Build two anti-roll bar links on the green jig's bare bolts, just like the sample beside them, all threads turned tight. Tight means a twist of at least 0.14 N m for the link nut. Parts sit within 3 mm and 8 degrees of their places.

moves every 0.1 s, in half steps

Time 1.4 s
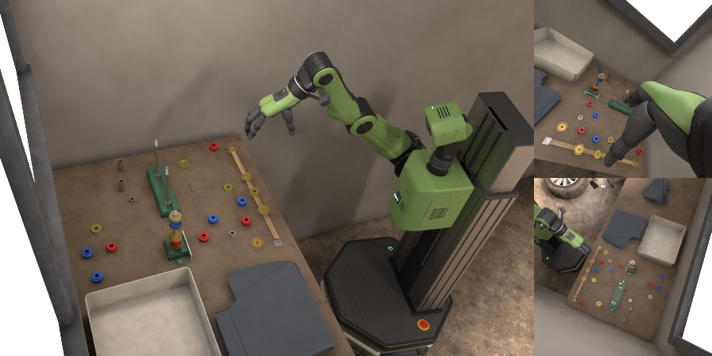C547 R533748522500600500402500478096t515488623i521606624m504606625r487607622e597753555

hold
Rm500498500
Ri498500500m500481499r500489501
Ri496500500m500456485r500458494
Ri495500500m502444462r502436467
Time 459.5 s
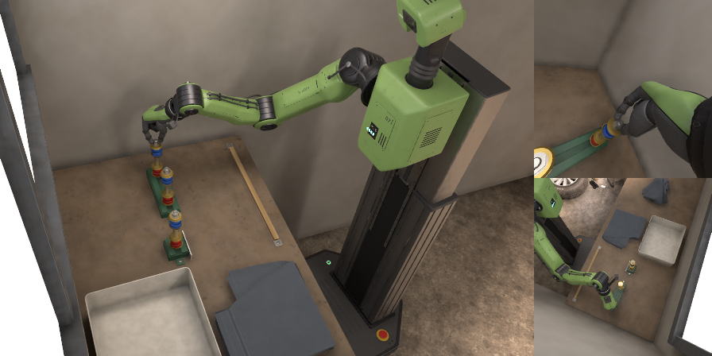C547 R451785545499600501411499546000t505538624i526555625m507545570r490542562e531769568

Ri495492497
hold
Rt511508497i495491496
Ri495490496
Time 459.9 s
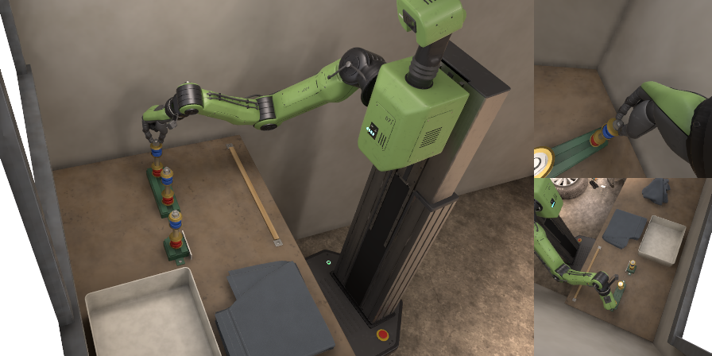C547 R451785545499600501411499546002t509535625i522558626m507545570r490542562e531769568

Rt511511496
Ri497489496
Ri498488496
Rt507514496
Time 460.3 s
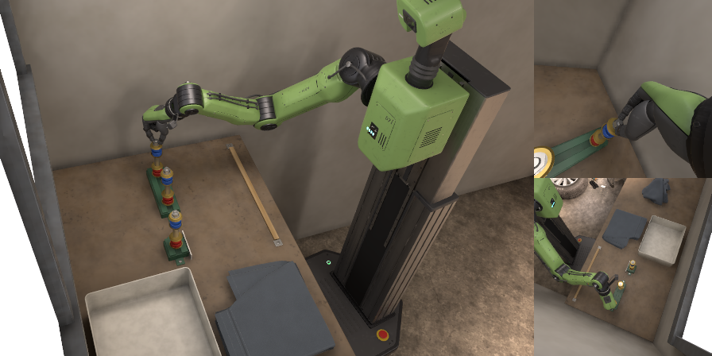C547 R451785545499600501411499546004t514533625i516559626m507545570r490542562e531769568

Rt503499500i498502500
Rt502496500i499505500
Rt501495499
Rt496497499i504503499
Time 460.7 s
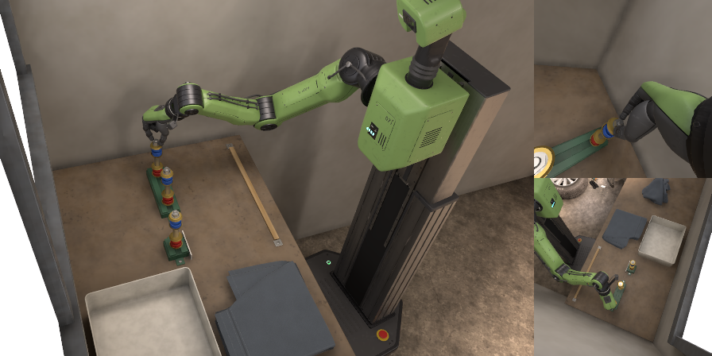C547 R451785545499600501411499546010t516529624i515564626m507545570r490542562e531769568

Rt490501500i509499500
Rt486505500i512496500
Rt490507500i510494500
Rt497508500i504492499
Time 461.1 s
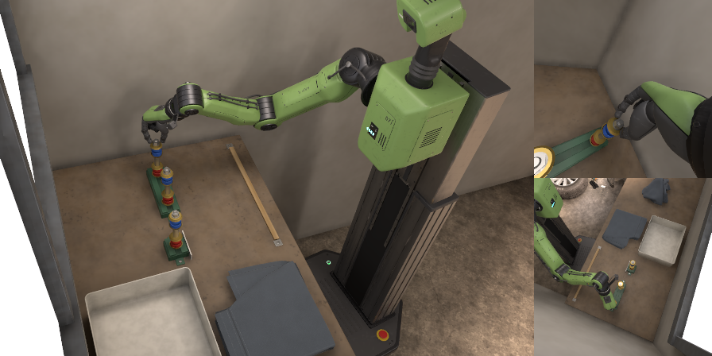C547 R451785545499600501411499546004t503533624i528559626m507545570r490542562e531769568

Rt505511499i497489497
Rt510512498i494487496
Rt511507499i495491497
Rt510507499i495492497
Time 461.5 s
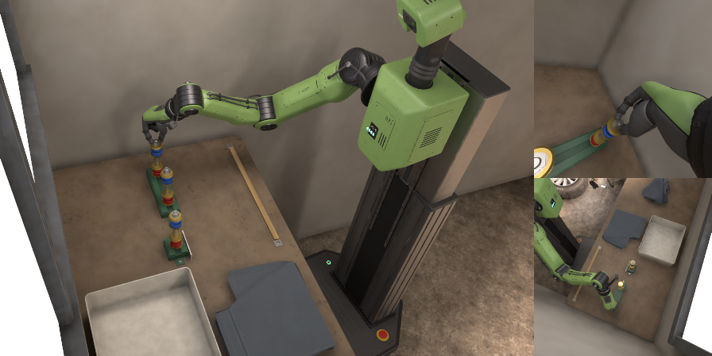C547 R451785545499600501411499546000t506537625i526556625m507545570r490542562e531769568

Rt510507499
Rt510508497i495491496
Rt510509497
Rt511510496i496490496
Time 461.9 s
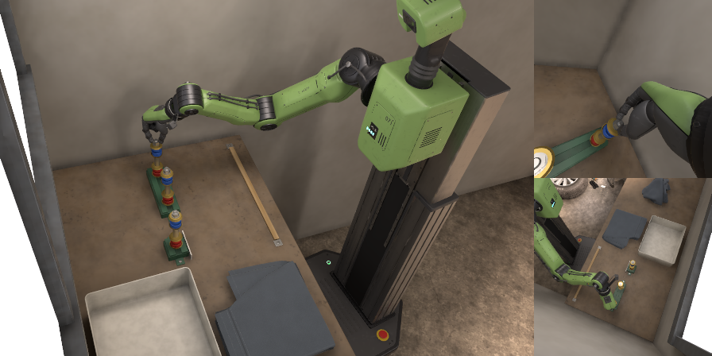C547 R451785545499600501411499546002t509534625i522558626m507545570r490542562e531769568

Rt510512496i496489496
Rt510513496
hold
Rt504500500i498501500
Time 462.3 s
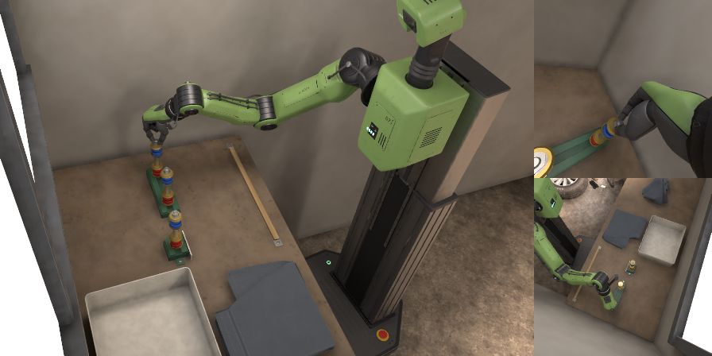C547 R451785545499600501411499546005t515533625i517559626m507545570r490542562e531769568

Rt503497500i498504500
Rt502496499i498505499
Rt498497499i501503499
Rt492499500i507501500
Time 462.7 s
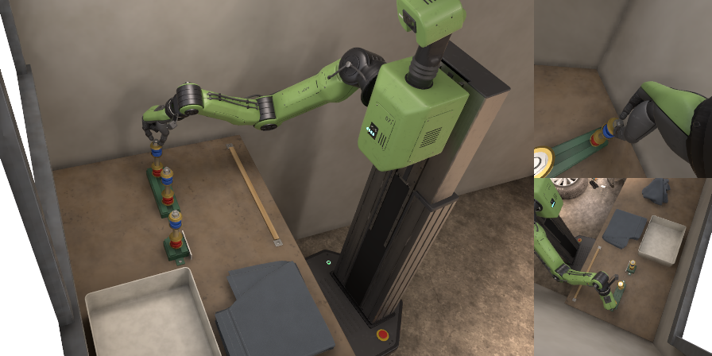C547 R451785545499600501411499546010t516529624i516564625m507545570r490542562e531769568

Rt487503500i511497500
R500500500t487506500i512495500
Rt493508500i506493500
Rt502510499i499491498
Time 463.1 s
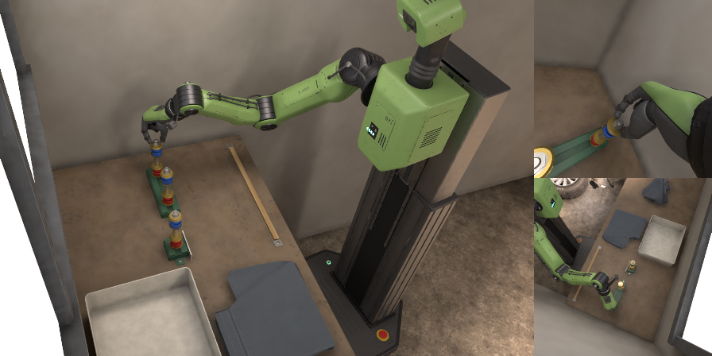C547 R451785545499600501411499546002t502535625i528558626m507545570r490542562e531769568

Rt509512498i494487497
Rt510512498i494488496
Rt511507499i496491497
Ri496491497
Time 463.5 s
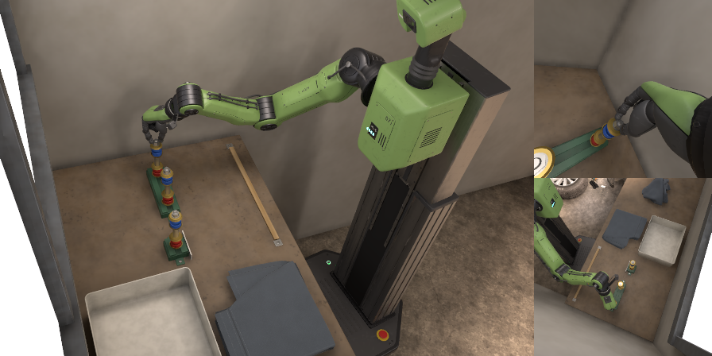C547 R451785545499600501411499546000t506537625i525556626m507545570r490542562e531769568

Rt511507498i496491496
Rt511508497i495491496
Rt511510496i495490495
Rt511511496
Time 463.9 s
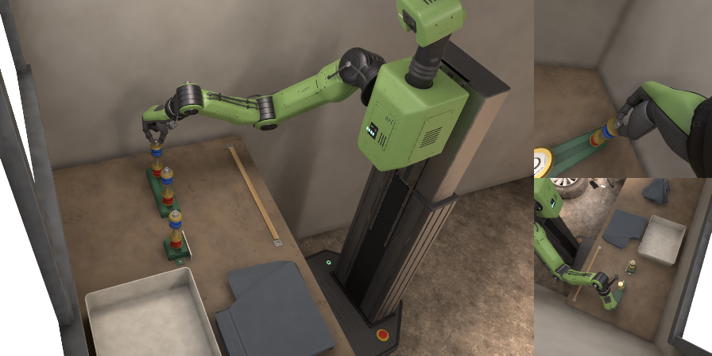C547 R451785545499600501411499546003t510534625i520559626m507545570r490542562e531769568

Ri497488496
Rt509513496
hold
Rt503498500i499502500
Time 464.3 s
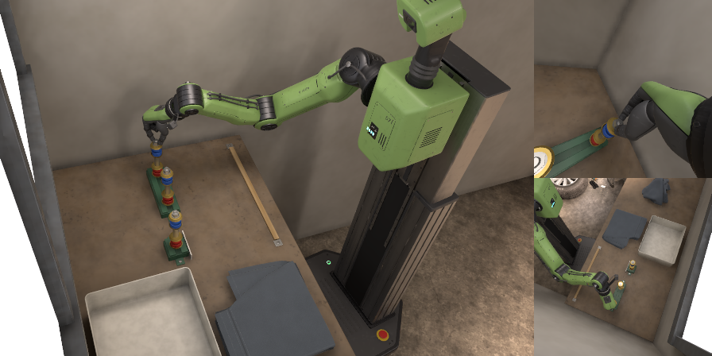C547 R451785545499600501411499546005t515533625i516560626m507545570r490542562e531769568

Rt502495500i499505500
Rt500496499i500505499
Rt495498499i505503499
Rt489502500i510499500
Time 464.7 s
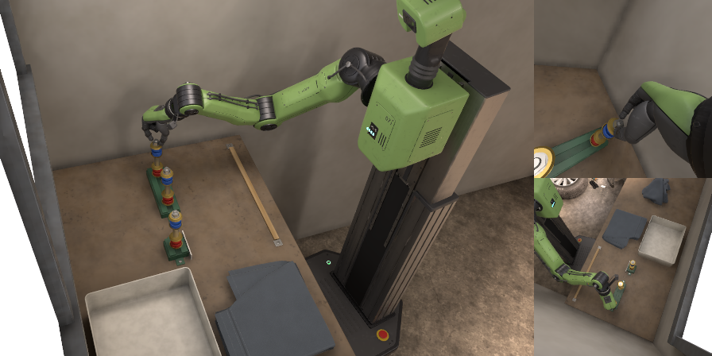C547 R451785545499600501411499546011t514529624i518564625m507545570r490542562e531769568

Rt486505500i512495500
Rt490507500i508493500
Rt499509500i502492499
Rt507511499i496489498
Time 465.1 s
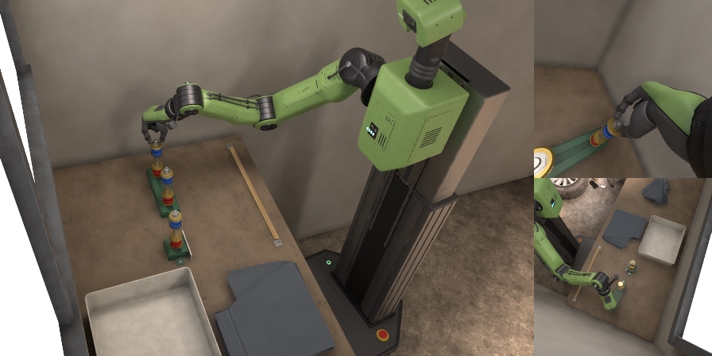C547 R451785545499600501411499546000t504536625i527556625m507545570r490542562e531769568

Rt510512498i494487496
Rt510507499i495491497
Rt510507499
Rt511507498i496491496
